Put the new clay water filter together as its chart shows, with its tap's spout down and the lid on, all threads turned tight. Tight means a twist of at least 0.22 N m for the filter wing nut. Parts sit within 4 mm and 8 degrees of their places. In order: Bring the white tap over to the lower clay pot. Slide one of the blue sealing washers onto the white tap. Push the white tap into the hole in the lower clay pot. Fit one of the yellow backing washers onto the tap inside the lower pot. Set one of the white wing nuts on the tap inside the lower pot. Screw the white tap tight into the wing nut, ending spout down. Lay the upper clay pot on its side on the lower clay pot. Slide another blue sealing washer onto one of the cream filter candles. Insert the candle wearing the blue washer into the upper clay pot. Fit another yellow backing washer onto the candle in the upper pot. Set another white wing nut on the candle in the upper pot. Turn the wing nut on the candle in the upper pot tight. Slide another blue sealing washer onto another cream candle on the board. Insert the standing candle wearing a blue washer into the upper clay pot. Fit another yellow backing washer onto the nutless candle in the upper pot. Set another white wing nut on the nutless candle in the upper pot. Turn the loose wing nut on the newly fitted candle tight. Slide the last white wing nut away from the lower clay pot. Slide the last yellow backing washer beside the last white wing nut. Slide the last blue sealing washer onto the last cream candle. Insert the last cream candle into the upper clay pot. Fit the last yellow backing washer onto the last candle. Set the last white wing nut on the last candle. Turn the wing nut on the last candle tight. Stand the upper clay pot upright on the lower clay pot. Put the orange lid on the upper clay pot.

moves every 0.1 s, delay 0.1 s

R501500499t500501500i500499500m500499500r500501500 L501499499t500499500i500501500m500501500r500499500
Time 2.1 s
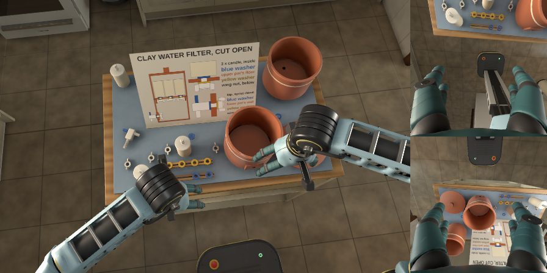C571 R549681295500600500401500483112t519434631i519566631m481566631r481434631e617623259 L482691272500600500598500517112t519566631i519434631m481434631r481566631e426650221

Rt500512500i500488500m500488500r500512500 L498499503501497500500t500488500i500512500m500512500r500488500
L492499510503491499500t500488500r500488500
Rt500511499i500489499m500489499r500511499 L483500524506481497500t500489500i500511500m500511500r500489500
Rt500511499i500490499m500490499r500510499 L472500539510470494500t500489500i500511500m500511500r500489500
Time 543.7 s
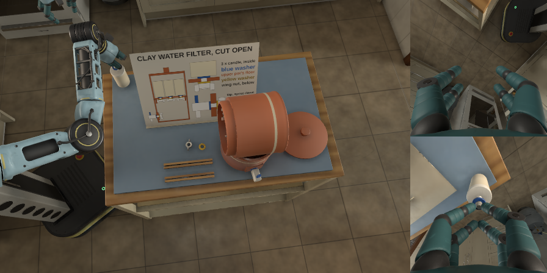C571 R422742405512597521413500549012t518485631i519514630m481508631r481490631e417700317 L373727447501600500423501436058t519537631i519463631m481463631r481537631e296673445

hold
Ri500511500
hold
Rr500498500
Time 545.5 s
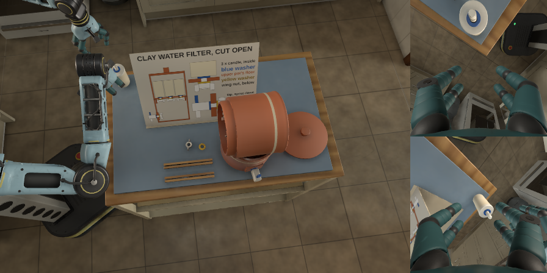C571 R420732377486593535430466563058t518463631i519537631m481537631r481463631e422706289 L404740417499600500423499436058t519537631i519463631m481463631r481537631e326679434

R530501428510522523500 L544517455
R534501429510523521500 L533513465
R536500431510524519500 L522509476
R539500435509525517500 L511505487
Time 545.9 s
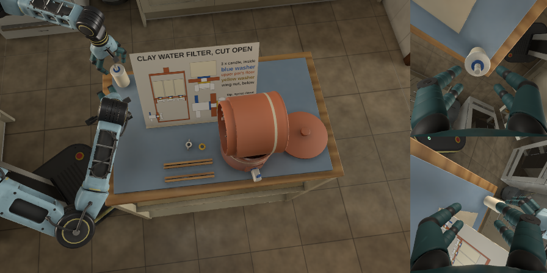C571 R429732354475582551458443571058t518463631i519537631m481537631r481463631e417704260 L418745404499600500423499436058t519537631i519463631m481463631r481537631e342681420

R544499441509527514500
R552500450508528511500
R558500458508529508500
R560500465507529505500
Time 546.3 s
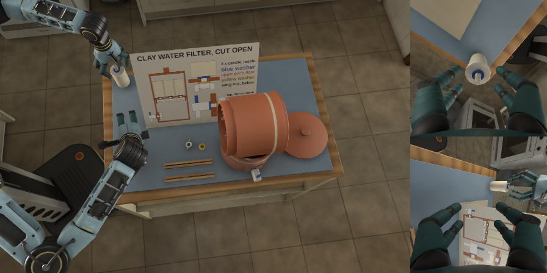C571 R444732336480572566489431572058t518463631i519537631m481537631r481463631e409694240 L420746401500600500423500436058t519537631i519463631m481463631r481537631e345682416

R555501471505527503500
R543501478504521501500
R528500485502514500500
R514500492501508499500
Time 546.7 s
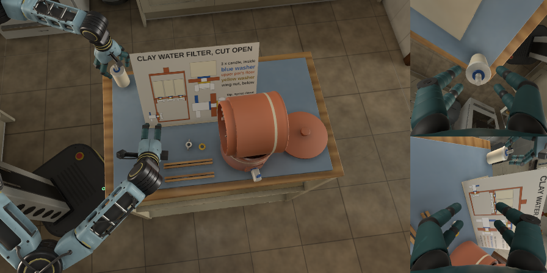C571 R461732328496567574511427567058t518463631i519537631m481537631r481463631e405696238 L420746401500600500423500436058t519537631i519463631m481463631r481537631e345682416

hold
hold
R499499500
L498499500
hold
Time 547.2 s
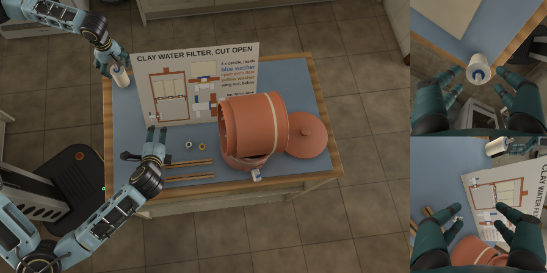C571 R464732326500567574514427567058t518463631i519537631m481537631r481463631e404696237 L420746401500600500423500436058t519537631i519463631m481463631r481537631e344682416

hold
hold
R497499502e503496500
hold
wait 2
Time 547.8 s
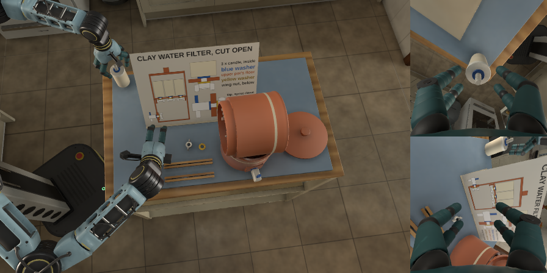C571 R464732327500567574514427567058t518463631i519537631m481537631r481463631e404695237 L420746401500600500423500436058t519537631i519463631m481463631r481537631e344682416

hold
L498505500
L498511501
L499519501500501500500
L499524501
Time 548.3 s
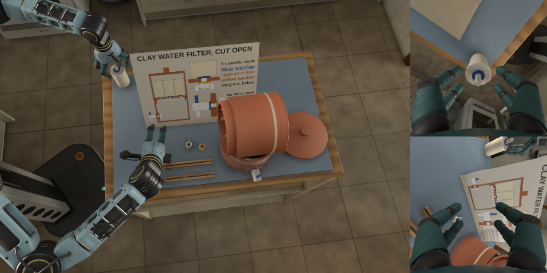C571 R464732327500567574514427567058t518463631i519537631m481537631r481463631e404695237 L420747401500600500423500436058t519537631i519463631m481463631r481537631e344683416

L499524500
L498520500
hold
L498506500
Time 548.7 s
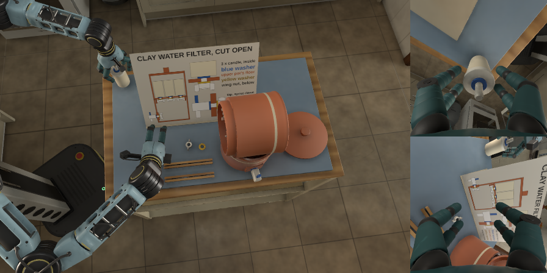C571 R464732327500567574514427567058t518463631i519537631m481537631r481463631e404695237 L420755402500600500422500437058t519537631i519463631m481463631r481537631e345686414

R498498500
hold
hold
hold
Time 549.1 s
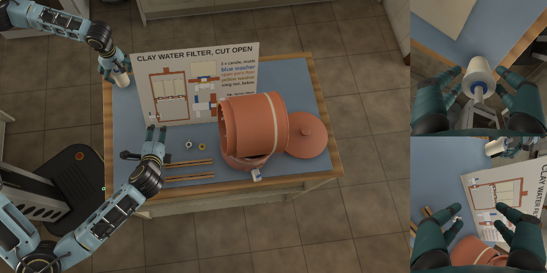C571 R464732327500567574514427567058t518463631i519537631m481537631r481463631e404695237 L420756402500600500422500437058t519537631i519463631m481463631r481537631e345687413

Lt500495500i500505500m500505500r500495500
hold
Lt500495500i500505500m500505500r500495500
Lt500495500i500505500m500505500r500495500
Lt500495500i500505500m500505500r500495500
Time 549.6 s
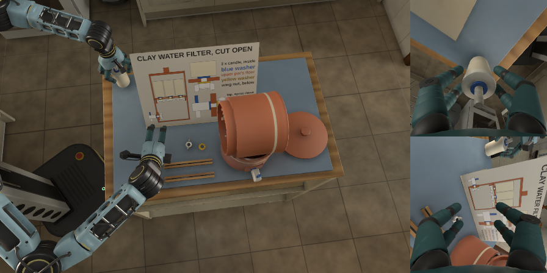C571 R464732327500567574514427567058t518463631i519537631m481537631r481463631e404695237 L420756402500600500422500437049t519532631i519467631m481467631r481533631e345687413

Lt500495500i500505500m500505500r500495500
Lt500495500i500505500m500505500r500495500
Lt500495500i500505500m500505500r500495500
Lt499500500i500506500m500501500r500498500
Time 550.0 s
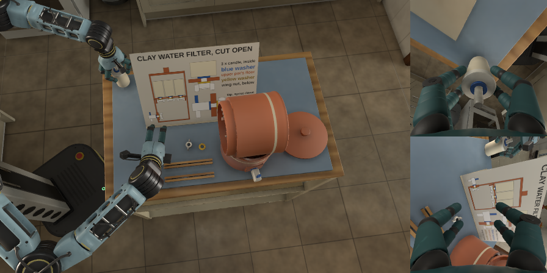C571 R464732327500567574514427567058t518463631i519537631m481537631r481463631e404695237 L420756402500600500422500437039t519527631i519472631m481472631r481528631e345687413

Lt500491497i500514496m500514496r500487496
Lt500481493i500527490m500528490r500473490
Lt500474489i500536482m500537482r500463482
L498498500t500476490m500536483r500464483
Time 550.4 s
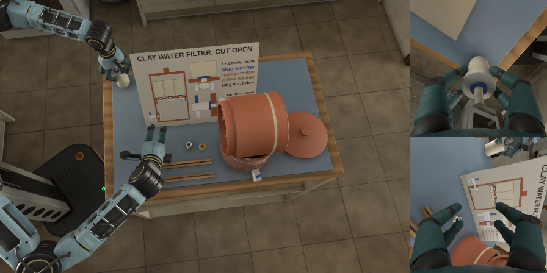C571 R464732327500567574514427567058t518463631i519537631m481537631r481463631e404695237 L420757402500600500422500437033t519525631i519475631m481475631r481525631e345687413

L498496500t499477491
L498492500
L497487501500501500500
L492479504500505500500
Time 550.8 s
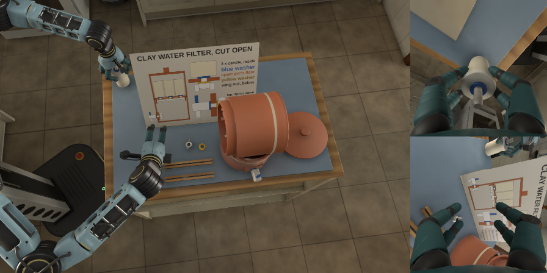C571 R464732327500567574514427567058t518463631i519537631m481537631r481463631e404695237 L420756402500600500422500437032t519523630i519476631m481475631r481524630e345687414

L482472511500512500500e487486524
L468466520500522500500e474483538
L454463529500532500500e461481547
L444463535499539501500e449482549
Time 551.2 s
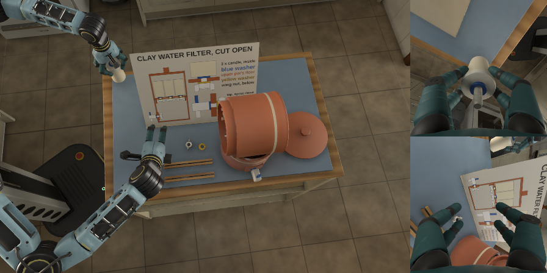C571 R464732327500567574514427567058t518463631i519537631m481537631r481463631e404695237 L416748404500600501416501446032t519523630i519476631m481475631r481524630e341683421

L438463539500543501500e443481546
L436463540500545501500
L436463540500545501500
L437464539500545502500
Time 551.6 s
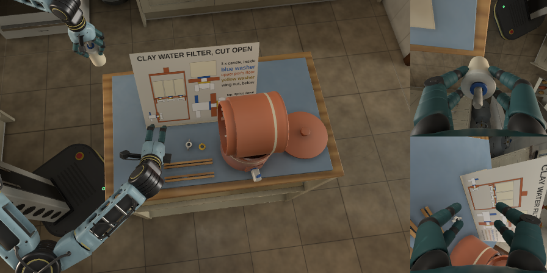C571 R464732327500567574514427567058t518463631i519537631m481537631r481463631e404695237 L398737416501600500401501487032t519523630i519476631m481475631r481524630e323677436

L439466538500543502500
L447470533500538502500
L459477526500529502500
L473484517500519501500
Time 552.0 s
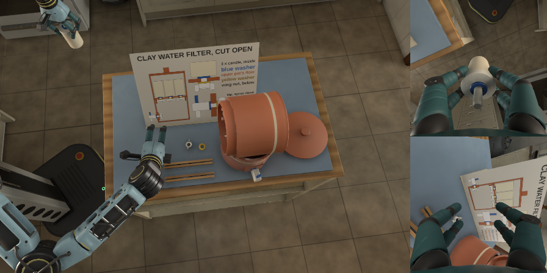C571 R464732327500567574514427567058t518463631i519537631m481537631r481463631e404695237 L379726428501600500406501534032t519523630i519476631m481475631r481524630e303672444

L485491509500510501500
hold
hold
hold
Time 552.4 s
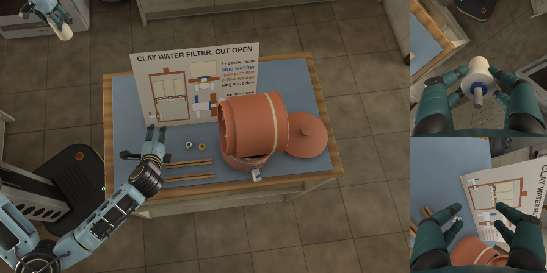C571 R464732327500567574514427567058t518463631i519537631m481537631r481463631e404695237 L373722433501600500413500549032t519523630i519476631m481475631r481524630e297670445

hold
Lt499478492
hold
B499498500
B496493501
B491484503
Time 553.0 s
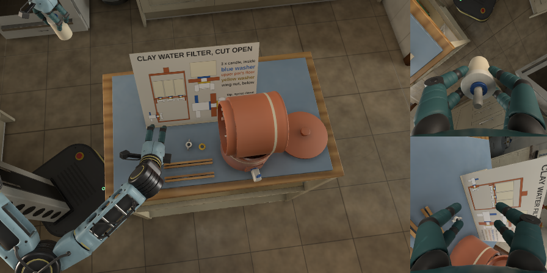C571 R464732327500567574514427567058t518463631i519537631m481537631r481463631e404695237 L372722433500600500413500549032t519523630i519476631m481475631r481524630e297670445

B485475505
B480467506
B476460507
B472454508
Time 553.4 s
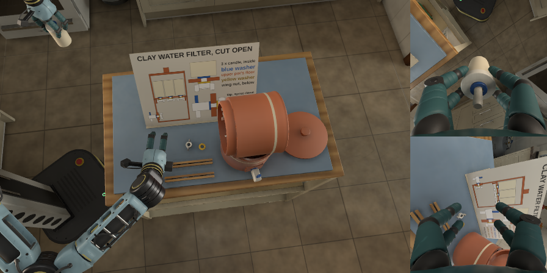C571 R465732319499568574513427567058t518463631i519537631m481537631r481463631e407695227 L372722423500600500412500548032t519523630i519476631m481475631r481524630e297670434

B469448509
B467444510
B465440510
B463439511
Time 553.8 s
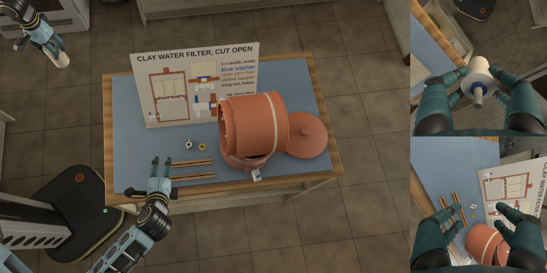C571 R469732298497567574511427567058t518463631i519537631m481537631r481463631e413695206 L374722400500600500411500546032t519523630i519476631m481475631r481524630e298670409

B463438511
L499499499 B464438511
B465440510
B466443510
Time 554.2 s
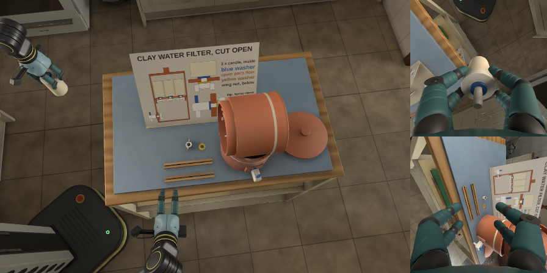C571 R475732273495567574509427567058t518463631i519537631m481537631r481463631e422695179 L376722372500600500410500543032t519523630i519476631m481475631r481524630e300670379

B469448509
R497499501500500500500 B472453509
B476459507
B480466506
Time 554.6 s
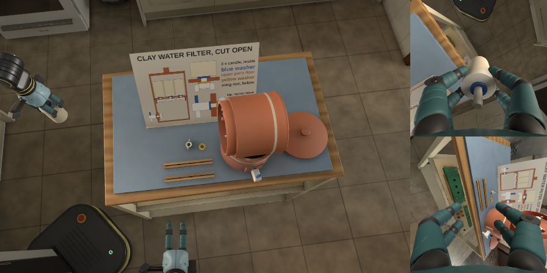C571 R480732252493567574507427567058t518463631i519537631m481537631r481463631e430695157 L379722348500600500409500541032t519523630i519476631m481475631r481524630e303670354

R499499501 B485475504
B490483503
B495491502
B499496502
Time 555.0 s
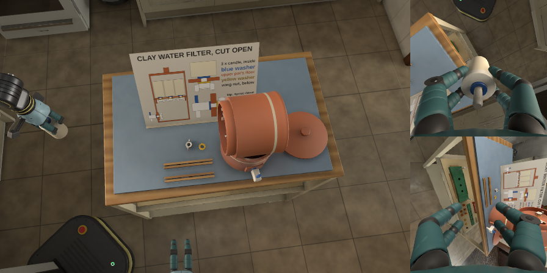C571 R483732241492567574507427567058t518463631i519537631m481537631r481463631e434695146 L381722336500600500408500539032t519523630i519476631m481475631r481524630e304670340

B502495503
B504490507
B506484511
B508479514
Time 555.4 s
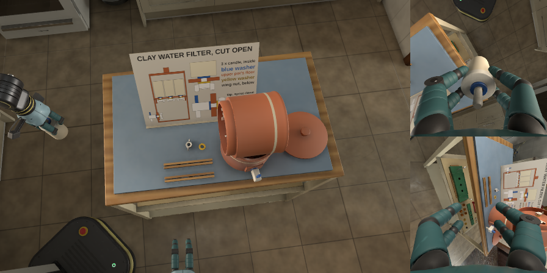C571 R485732242491567573506427568058t518463631i519537631m481537631r481463631e437695145 L381722336500600500408500538032t519523630i519476631m481475631r481524630e305670338

Lt500479493i500536482m500536482 B510474516
B513469520
B515465523
B516461526
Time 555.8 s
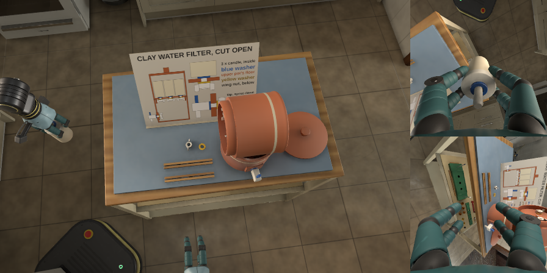C571 R494732244488567573503427568058t518463631i519537631m481537631r481463631e451695146 L386722333500600500406500534032t519524630i519476631m481476631r481525630e310670333

B518456529
B520452532
B522449534
B523446536
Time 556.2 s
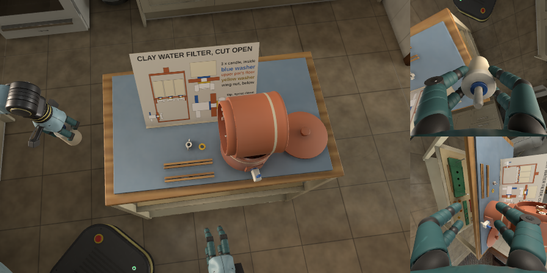C571 R509732250482567572497427568058t518463631i519537631m481537631r481463631e474695149 L395722330500600500403500526032t520524630i519476631m481476631r481525630e319670323

B524442538
B525439540
B527437541
B528435543
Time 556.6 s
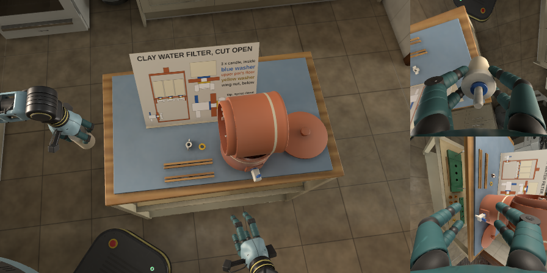C571 R529732260474567569490427567058t518463631i519537631m481537631r481463631e505695155 L406722327500600500401500515032t520524630i519476631m481476631r481525630e331670312

B529434544
B529433545
B530432545
B530431546
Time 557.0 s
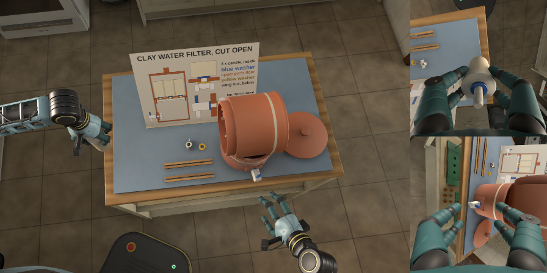C571 R550732274465567565481427565058t518463631i519537631m481537631r481463631e540695168 L420722325500600500400500503032t520524630i519476631m481476631r481525630e348670301

B530430546
B529431546
B529432545
B529433544
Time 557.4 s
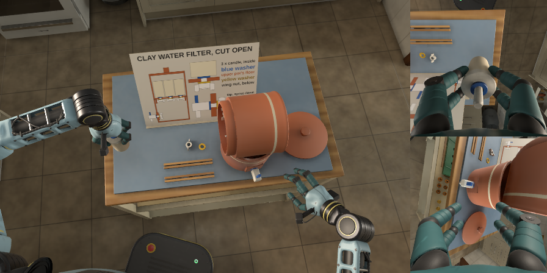C571 R571732292457567560473427562058t518463631i519537631m481537631r481463631e574695185 L435722325500600500401500489032t520524630i519476631m481476631r481525630e366670291

B529434543
B528436543
B526438542
B525440540
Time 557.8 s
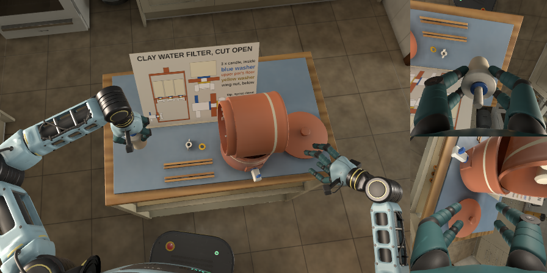C571 R588732311450567554465427558058t518463631i519537631m481537631r481463631e605695205 L449722327500600500403500477032t520524630i519476631m481476631r481525630e385670285

B524443537
B523446535
B521450533
B519453531
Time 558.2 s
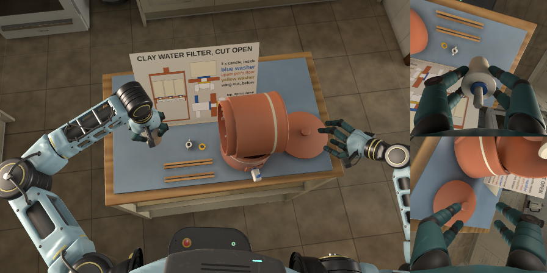C571 R600732330444567548459427554058t518463631i519537631m481537631r481463631e629695226 L461722330500600500406500466032t520524630i519476631m481476631r481525630e401670281

B517457528
B516462525
B514467522
B512471519
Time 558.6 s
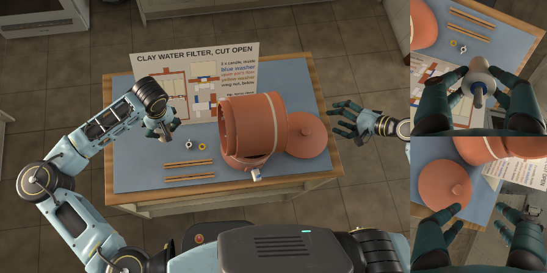C571 R609732344440567544455427550058t518463631i519537631m481537631r481463631e646695243 L469722333500600500409500459032t520524630i519476631m481476631r481525630e414670279

B510475516
B508480513
B506485510
Lt499479493i501536481m501535482r501465483 B503491506
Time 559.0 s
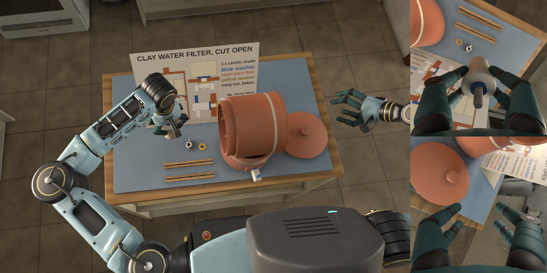C571 R613732354438567541452427548058t518463631i519537631m481537631r481463631e655695254 L474722335500600500411500454032t520524630i519476631m481476631r481525630e422670279

hold
hold
Li501535482m501535483r501465484
Li501535482m501535483r501465484
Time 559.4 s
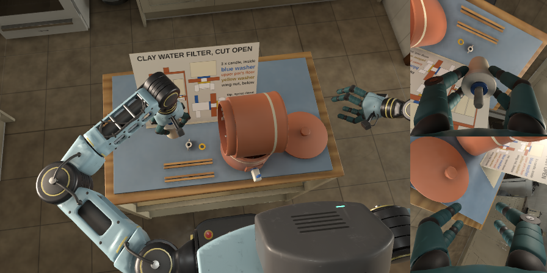C571 R613732355438567540452427548058t518463631i519537631m481537631r481463631e657695257 L475722336500600500412500453032t519524630i519476631m481476630r481525630e424670278

Li501535482m501535483r501465484
Li501535482m501535483r501465483
Li501535482m501535483r501465483
Lt499479493i501535482m501535483r501465483
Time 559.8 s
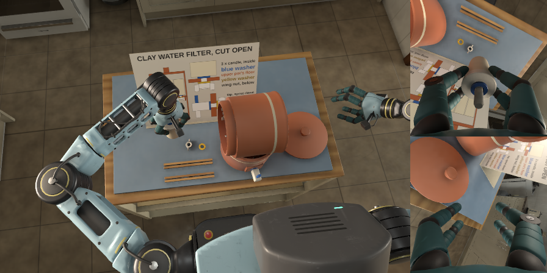C571 R613732355438567540452427548058t518463631i519537631m481537631r481463631e657695257 L475722336500600500412500453032t519524630i519476631m481476630r481525630e424670279

Li501535482m501535483r501465483
Li501535482m501535483r501465484
Li501535482m501535483r501465484
Li501535482m501535483r501465483
Li501535482m501535483r501465483
Li501535482m501535483r501465483
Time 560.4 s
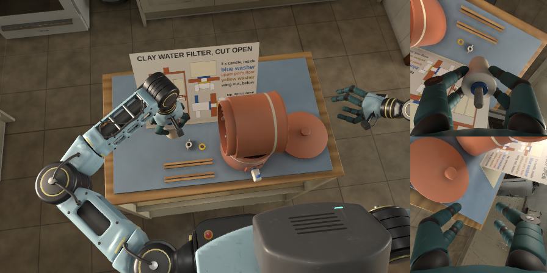C571 R613732355438567540452427548058t518463631i519537631m481537631r481463631e657695257 L475722336500600500412500453032t519524630i519476631m481476630r481525630e424670279

R499496497500500502500 L501496499500501499500i501535482m501535483r501465483
R497490495500501506500 L503489499500502497500i501535482m501535483r501465483
R494479492499501514500 L508476499501505494500i501535482m501535483r501465483
R489465487498502524500 L515461499501508489500i501535482m501535483r501465483
R484453483497501534500 L521447499502512486500i501535482m501535483r501465483
